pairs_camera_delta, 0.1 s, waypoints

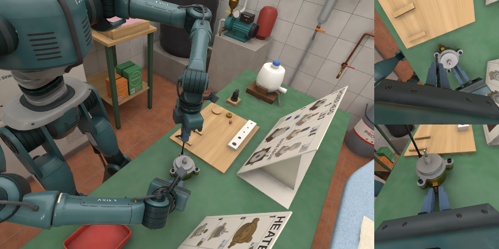R -32 189 724, 20 -6 98, 93 32 -17, 11. L -7 40 729, -13 73 67, 33 67 -66, 4. Base. Camera 652, 12 -72 -68

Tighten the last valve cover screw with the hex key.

R: position x=-1 y=+0 z=+0 rotation rx=-0.3 ry=+0.1 rz=-0.1 grip=-11 | L: position x=+0 y=+0 z=+0 rotation rx=-2.2 ry=+13.1 rz=+12.0 grip=-4 | base forward=+0 left=-1 turn_left=+0.0
